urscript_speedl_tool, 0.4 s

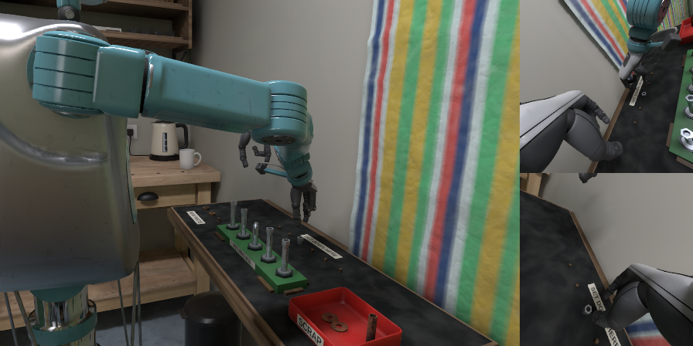R 126 338 1001, 0 100 -1, 55 0 83, 14, tips 15 27 124, 15 68 125, 7 44 74. L -5 218 1143, 0 100 0, -100 0 9, 25, tips 15 -19 124, 15 -74 126, 6 -44 74. Base. Camera 422, 1 21 98, 100 -4 0

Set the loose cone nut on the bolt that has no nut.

speedl(in_tool([0.008, 0.009, 0.097, 0.00, 0.02, -0.01]), a=5) # right
rq_move(219) # right
set_thumb([0.000, 0.000, 0.000]) # right
set_index([0.000, 0.000, 0.000]) # right
set_middle([0.000, 0.000, 0.000]) # right
speedl(in_tool([0.000, 0.000, 0.000, 0.00, 0.00, 0.00]), a=5) # left
rq_move(191) # left
set_thumb([0.000, 0.000, 0.000]) # left
set_index([0.000, 0.000, 0.000]) # left
set_middle([0.000, 0.000, 0.000]) # left
set_base([0.000, 0.000, 0.000])
